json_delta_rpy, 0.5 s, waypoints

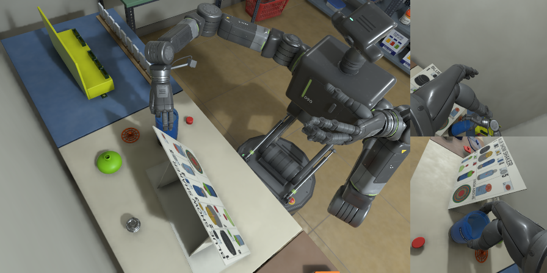R 574 -320 930, 0 0 -100, 56 83 0, 74, tips 16 3 125, 24 92 126, 6 92 125, -10 43 56, -22 42 51. L 465 66 1297, 28 -96 9, -96 -28 -2, 96, tips 15 12 123, 21 -106 124, 4 -106 125, -13 -107 122, -28 -104 102. Base. Camera 934 137 1723, -43 -33 -84, -73 67 11

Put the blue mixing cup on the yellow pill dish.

{"right": {"position": {"x": -0.9, "y": -0.3, "z": -6.8}, "rotation": {"roll": 0.1, "pitch": 0.0, "yaw": -51.9}, "grip": 0.61, "thumb": {"thumb_x": 1.2, "thumb_y": 37.1, "thumb_z": -4.9}, "index": {"index_x": -0.9, "index_y": -18.0, "index_z": 0.0}, "middle": {"middle_x": -0.1, "middle_y": -19.0, "middle_z": -2.8}, "ring": {"ring_x": -0.5, "ring_y": -0.5, "ring_z": 0.5}, "little": {"little_x": 0.8, "little_y": -0.8, "little_z": 0.6}}, "left": {"position": {"x": 1.0, "y": -0.4, "z": -0.2}}, "base": {"forward": 0.1, "left": 0.0, "turn_left": 0.0}}
